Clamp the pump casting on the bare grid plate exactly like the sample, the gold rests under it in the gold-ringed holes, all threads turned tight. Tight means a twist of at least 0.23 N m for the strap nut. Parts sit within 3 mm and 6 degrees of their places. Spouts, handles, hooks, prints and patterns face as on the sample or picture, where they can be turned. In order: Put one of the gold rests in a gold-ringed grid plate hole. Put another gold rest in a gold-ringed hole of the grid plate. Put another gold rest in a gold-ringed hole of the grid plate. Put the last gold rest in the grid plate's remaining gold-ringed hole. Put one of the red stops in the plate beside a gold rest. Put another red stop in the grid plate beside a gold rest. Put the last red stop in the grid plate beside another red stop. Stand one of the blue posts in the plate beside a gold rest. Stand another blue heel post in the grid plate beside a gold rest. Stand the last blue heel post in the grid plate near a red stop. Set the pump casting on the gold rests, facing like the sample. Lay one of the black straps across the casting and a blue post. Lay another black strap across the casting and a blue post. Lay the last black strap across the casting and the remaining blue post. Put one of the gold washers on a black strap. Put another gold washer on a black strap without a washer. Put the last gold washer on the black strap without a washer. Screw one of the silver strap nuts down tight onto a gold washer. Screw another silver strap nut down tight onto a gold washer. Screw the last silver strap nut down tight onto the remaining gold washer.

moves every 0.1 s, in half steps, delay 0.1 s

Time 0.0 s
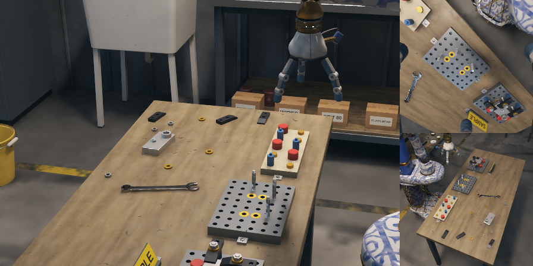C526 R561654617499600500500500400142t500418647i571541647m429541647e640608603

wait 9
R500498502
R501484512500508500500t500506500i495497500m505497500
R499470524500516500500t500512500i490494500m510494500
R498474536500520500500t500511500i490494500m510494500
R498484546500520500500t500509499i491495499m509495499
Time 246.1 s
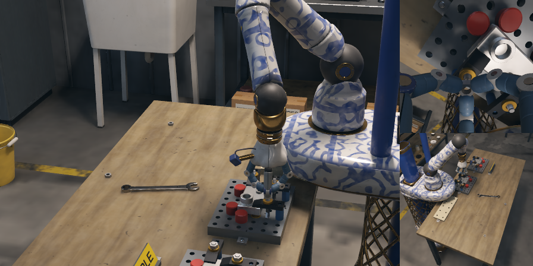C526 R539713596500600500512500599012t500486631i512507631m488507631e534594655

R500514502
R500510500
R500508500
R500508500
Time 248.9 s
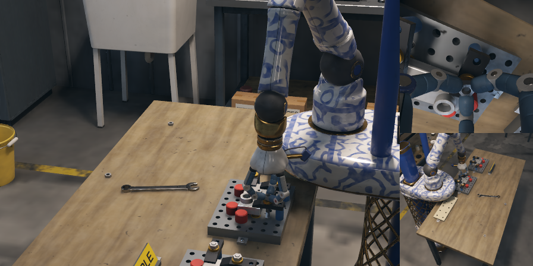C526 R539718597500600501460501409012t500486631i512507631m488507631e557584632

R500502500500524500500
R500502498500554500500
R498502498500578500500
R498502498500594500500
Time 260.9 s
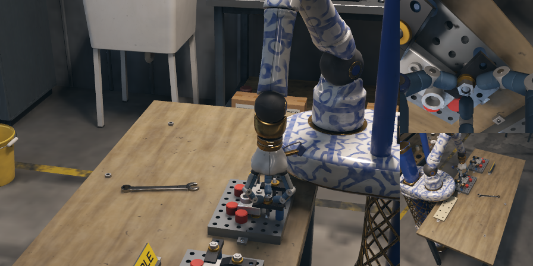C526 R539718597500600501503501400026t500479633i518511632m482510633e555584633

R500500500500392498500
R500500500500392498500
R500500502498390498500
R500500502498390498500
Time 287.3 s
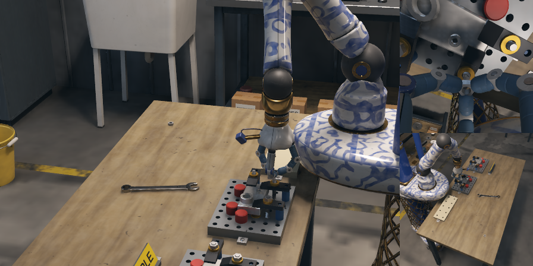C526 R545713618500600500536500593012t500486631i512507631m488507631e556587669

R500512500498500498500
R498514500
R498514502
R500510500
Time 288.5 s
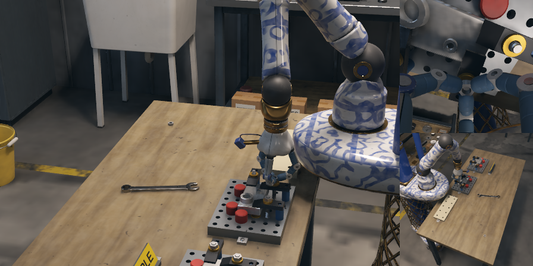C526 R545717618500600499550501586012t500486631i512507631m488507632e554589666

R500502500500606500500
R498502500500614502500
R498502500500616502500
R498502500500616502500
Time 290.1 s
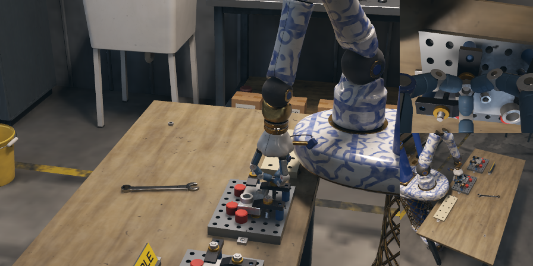C526 R545718618500600502428501430012t500486632i512507631m488506632e571581640

R502502498502616500500m515490488
R502502498500616500500
R502502498500616502500
R502502498500616502500
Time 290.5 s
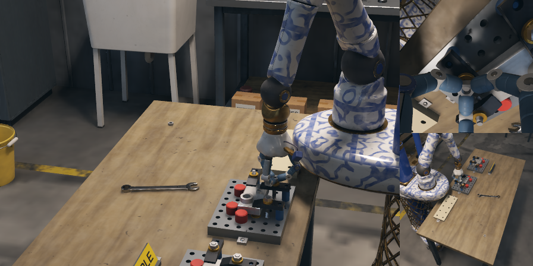C526 R545718618501600502401501510012t500486631i512507631m488506632e574581635

R502504498500616502500
R502504498500616500500
R502502498500616500500
R500502498502616500500
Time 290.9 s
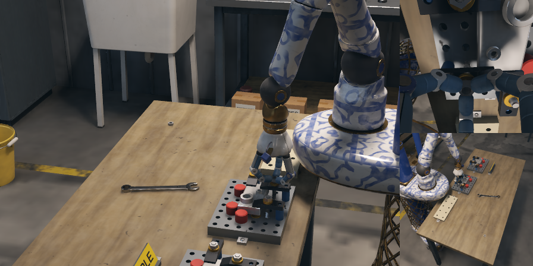C526 R545718619502600500444501583012t500486631i512507631m488507632e577582631

R500504498502616500500
R500504498500616502500e520508468
R500504498500612502500t500508495i488493492m512492491
R500504498500596500500t500503498i496497497m505497497
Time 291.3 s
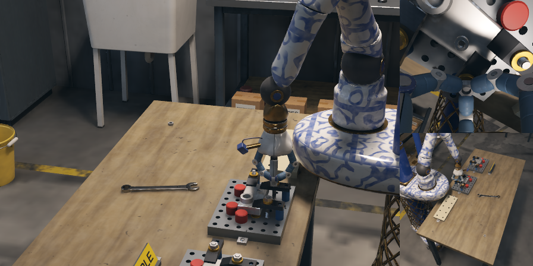C526 R545718619501600499527501596012t500486631i512507631m488507632e581583625

R500502498500576500500t500499500i500500501m500501500
R500502498500544500500t500498500i501501500m499501500
Rt500498500i501501500m498501500
Rt500497500i501501499m497501500
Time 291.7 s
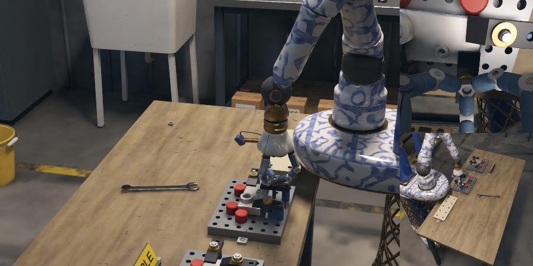C526 R545718618501600498567501574015t500485631i514508632m487508632e583584622

Rt500496500i503502499m496502500
Ri503502500
R500498500502496500500m498501500
R500496502502472500500i501501501m498501501
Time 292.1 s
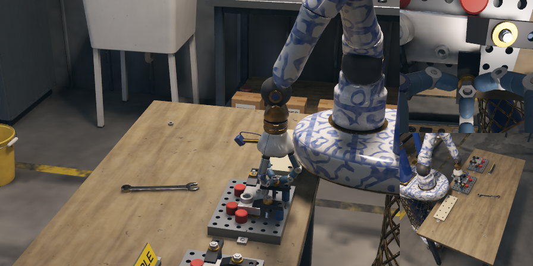C526 R545718618501600499567501575022t500481631i517510631m484509632e583584621

R500496502504444500500t500499501
R500496502502418500500i501500501
R500498500500400500500t500499501i501500501
R500500502500392500500
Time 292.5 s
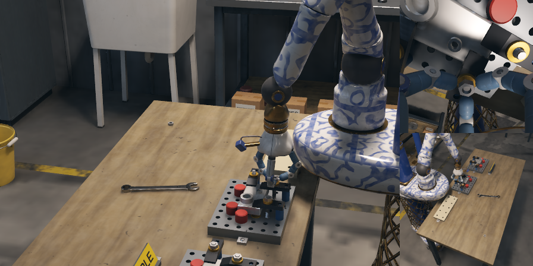C526 R545718618500600501523499597025t500480632i518510632m482510632e583583623

R500500500500392500500
R500500498498392498500
R500500500498390498500
R500498500500392498500
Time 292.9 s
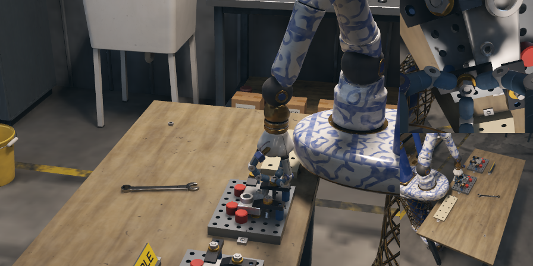C526 R545718618500600500444500583025t500479632i518510632m482510632e579582629

R500498500500392498500
R500500500500390498500
R500500500500392498500
R500500500498392498500
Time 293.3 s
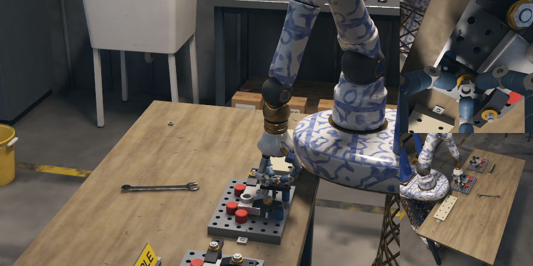C526 R545718618500600501401500513025t500479632i518510632m482510632e575581634

R500500500498390498500
R500500500500390500500
R500500500500392500500
R500500500500392498500
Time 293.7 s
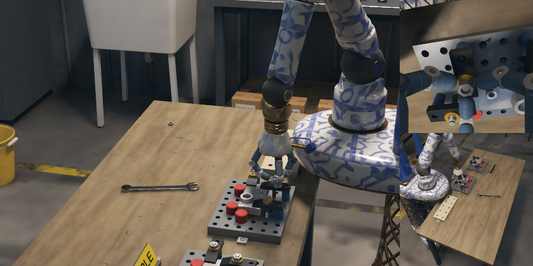C526 R545718618499600501424500435025t500479632i518510632m482510632e572581639

R500500500500392498500
R500498500500392498500
R500498502500392498500
R500500502500392498500
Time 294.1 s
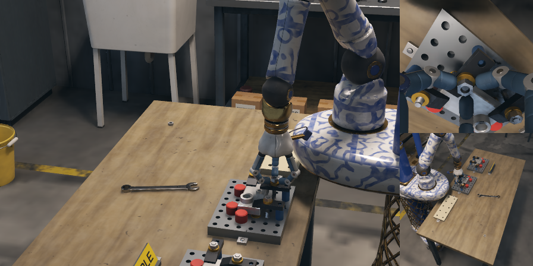C526 R545717618500600501497501400025t500479632i518510632m482510632e568581644

R500500500500390498500
R500500500500390498500
R502500502500392498500
R500500502498392498500
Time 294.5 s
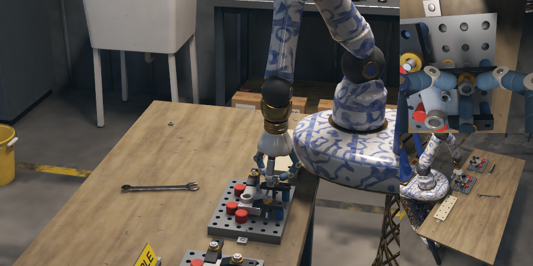C526 R545717618500600501572501431025t500479632i518510632m482510632e564582650

R500500500498392498500
R500500500500390500500
R502500502500392500500e485508522
R502500500500392498500
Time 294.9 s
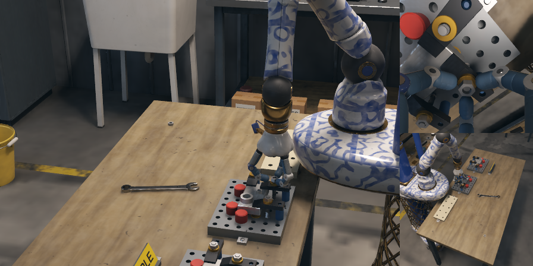C526 R545717618500600501600500507025t500479632i518510632m482510632e560584656

R500500500500394498500t500503500i498499500m502499500
R500500500500410498500t500505500i496498500m504498500
R500498502500430500500t500505500i496498500
R500498502500462500500t500504500i496498500m504498500
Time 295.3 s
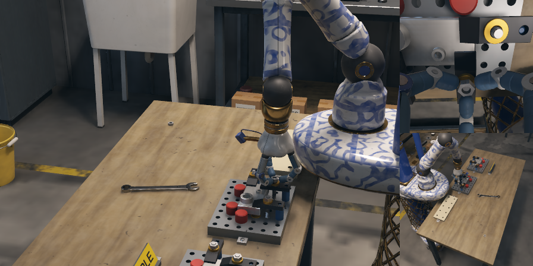C526 R545717618500600501569499572020t500483632i516509633m484509633e556587662

Rt500504500i496498500m504497500
Rt500499500i496498500m504497500
R500500500500500500500i496498500m500500499
Rt500503498i496498497m504498497
R500502500498504500500t500509494i491495492m510494492
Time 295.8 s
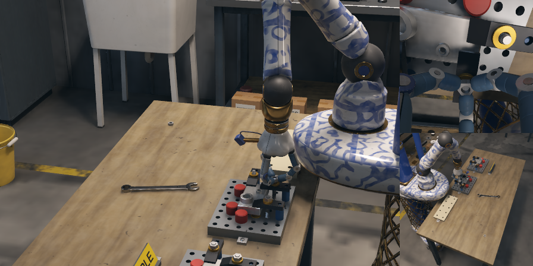C526 R545717619500600501561499579015t500483633i512507633m487507633e555588664

R500502500498528500500t500511494i488493490m513492490
R502500500500556500500
R502498498502582502500i489494492
R500498498500602502500t500510494i487493491m514492490
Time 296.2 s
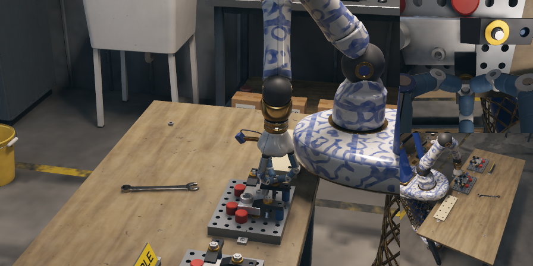C526 R545718619500600500576500565012t500485632i511506632m488507632e556587662

R500498500500608502500t500511493i486492489m515491489
R500500500500610500500t500512492i484491487m517490487
R500500498500610500500
R500500500502610502500
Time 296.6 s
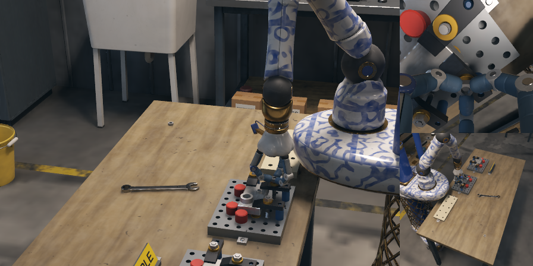C526 R545718618500600500600500490012t500486632i511507632m488507632e560584656

R500500500502608502500
R498500500500608502500
R498500500500610502500
R498500500500608500500
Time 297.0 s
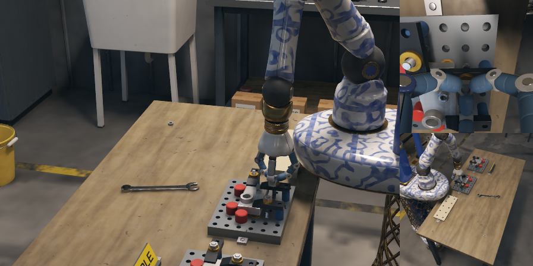C526 R545718618500600500559500419012t500486632i512507632m488507632e565582649

R498500498500608500500
R498500500502610502500
R500500500502610502500
R500500500500608500500
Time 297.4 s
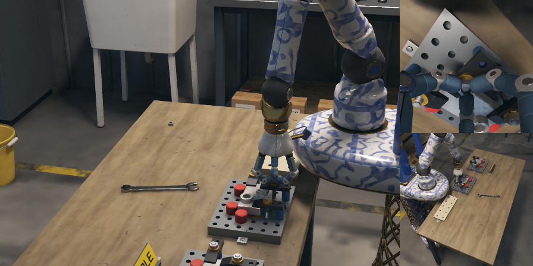C526 R545718618500600500480500402012t500486632i512507632m488507632e568581644

R500500500500608500500
R500500500500610502500e520498470
R500500500500610502500
R500500500500608500500
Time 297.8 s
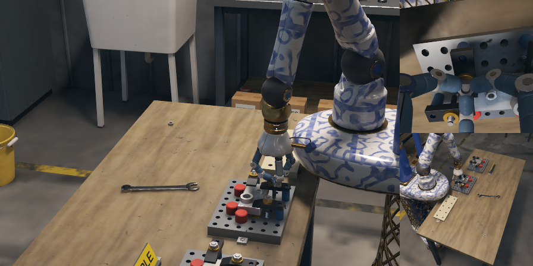C526 R545718618500600500413500450012t500486632i511507632m488507632e572581639

R500500500502608500500t500512491i484492488m517491486
R502500500502608500500
R502500500500608502500
R502500500500608502500
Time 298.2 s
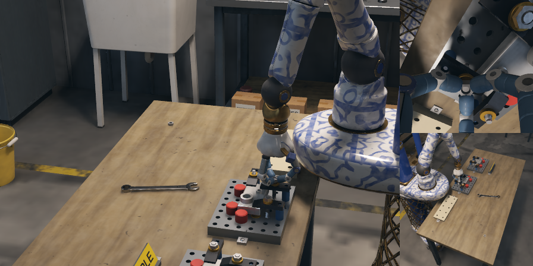C526 R545718618500600501405500531012t500486632i511507632m488507632e575581633

R502500500500610500500
R502500500502608500500
R502500500502608500500
R502500500500608502500
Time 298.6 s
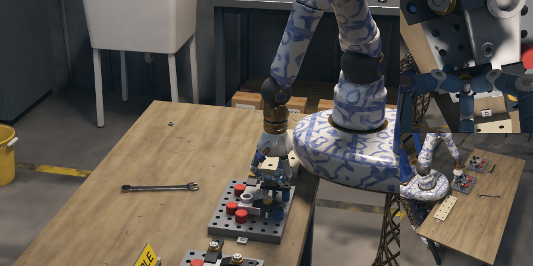C526 R545718618500600500459500591012t500486632i512507632m488507632e579582628

R502500500500610502500
R502500500502606500500t500509494i488493491m514493489
R502500500502590500500t500503498i495498497m505497497
R502500500500568502500t500499500i500501500m499500500
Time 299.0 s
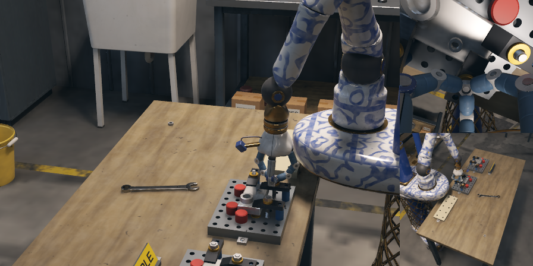C526 R545718619500600500539499592012t500486632i512507632m488507632e583583623

R502500500500538500500i501501500m499500500
R500500500500512500500t500498500i501501500m498501500
R500500500t500498500i501501500m498501500
Rt500495500i504503500m495503500
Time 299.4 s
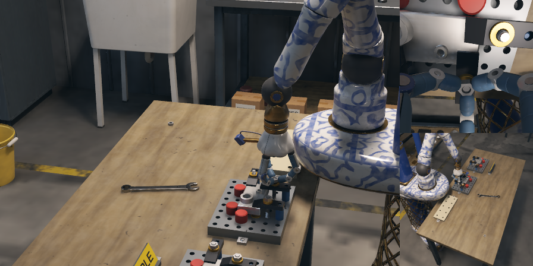C526 R545718619500600500567500574015t500484632i514508633m487508633e584584621

Rt500495500i505503500m495502500
Rt500497500i504502500
R500500502500496500500
R500500502500472500500
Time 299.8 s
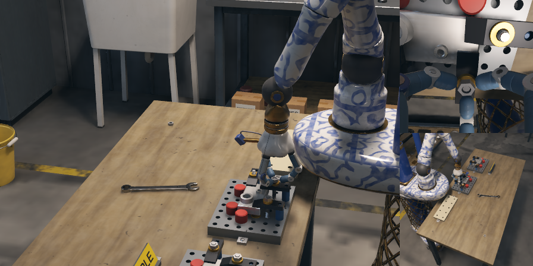C526 R545718619500600500567500574025t500479632i518511633m482511633e584584621

R500498500500444498500
R500498500500418498500
R500500500500398500500
R500500500498392500500
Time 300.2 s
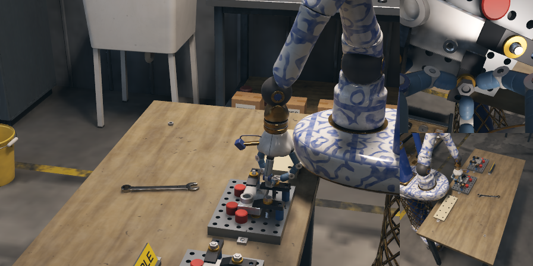C526 R545718619500600501533499594026t500479632i518511633m482511633e582583623

R500500500498392498500
R500500500500392498500
R500498500500390500500
R500498500498390498500
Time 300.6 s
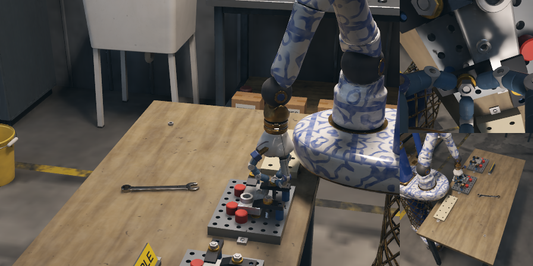C526 R545718619500600501453500588026t500479632i518511633m482511633e578582629

R500500500498392498500
R498500500500392500500
R500500500500392500500
R500500500500390498500
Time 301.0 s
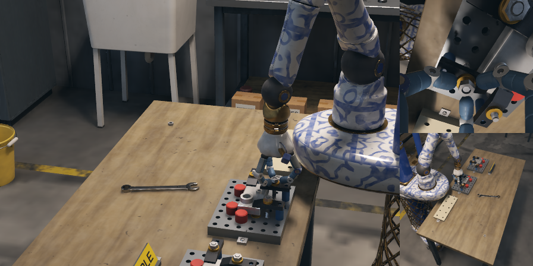C526 R545718618500600501403500524026t500479632i518511633m482511633e575581634

R500500500500390498500
R500498500498392498500
R500498500498392498500
R500500500500392498500
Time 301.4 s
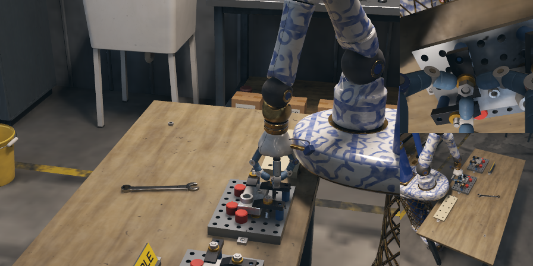C526 R545718618500600500418500443026t500479632i518511633m482511633e571581639

R500500500500392498500
R500500500500392498500
R500500502500390498500
R502500500498390498500
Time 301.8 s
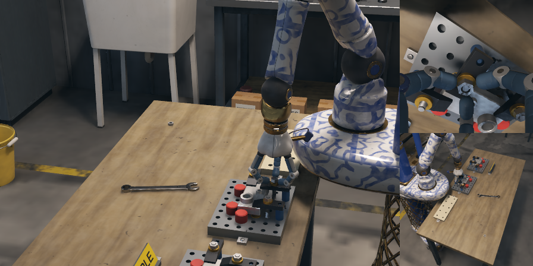C526 R545718618500600501486501401026t500479632i518511633m482511633e567581644

R502500500498392500500e489504521
R500500502500392500500
R500498500500390498500
R500500502500392498500
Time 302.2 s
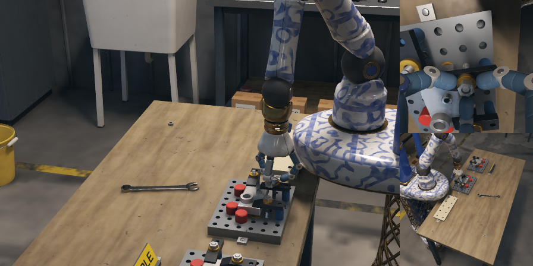C526 R545718618500600501565500424026t500479632i518511633m482511633e564582649

R500500502498392498500
R502500500498392498500
R502500500500390500500
R500500500500390500500
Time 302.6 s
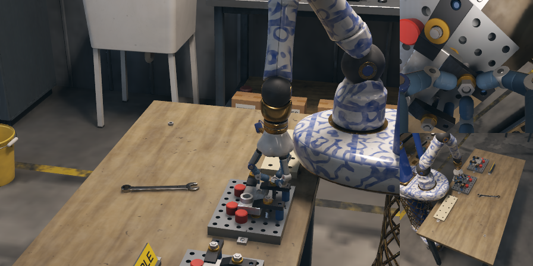C526 R545718618501600500600499497026t500479632i518511633m482511633e560584656

R500500502500396498500t500503500i497498500m502498500
R500500502498410498500t500505500i496497500m504497500
R500500500498430500500t500505500i496497500
R500500500500462500500t500504500i495497500m505498500
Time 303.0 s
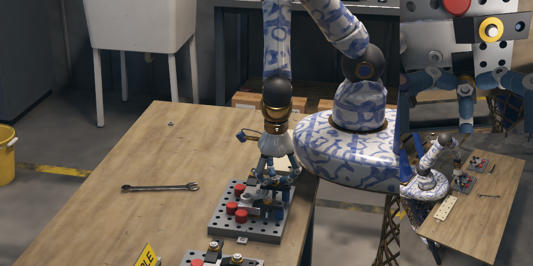C526 R545718619500600500573499568022t500482632i517509633m483510633e555587663

Rt500499500i495498500m505498500
Rt500498500i495498500m505498500
R502498500500500500500t500501499i497499498m503498498
Rt500508496i491495493m509495493
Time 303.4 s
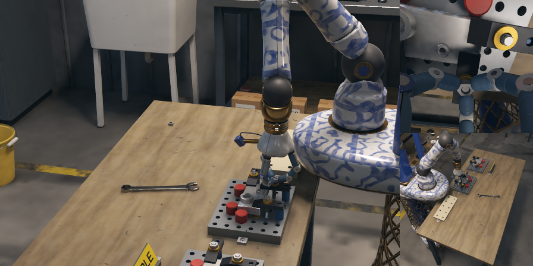C526 R545718619500600500560499580015t500483633i512507633m487507633e554588664

R500500500t500513493i485492487m515492487
R500500500500506500500t500513492i483491485m516491486
R500498500500528500500
R500498500500556500500
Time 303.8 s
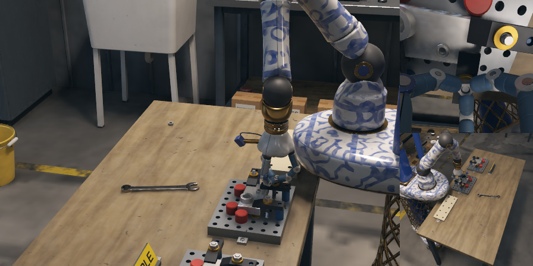C526 R545718618500600500562499579012t500485632i512506632m488507632e554588664

R500498500500582502500i484491486
R500498500500600502500t500511492
R500498500502608502500
R500498500502610500500e525486463
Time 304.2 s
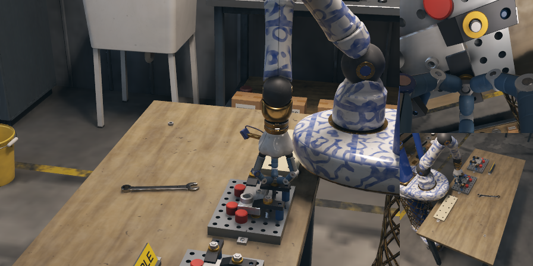C526 R545718618500600500595500532012t500485632i512507632m488507632e557586659

R500498500500610500500
R500498500500610502500
R500498500502610502500
R500498500502608502500
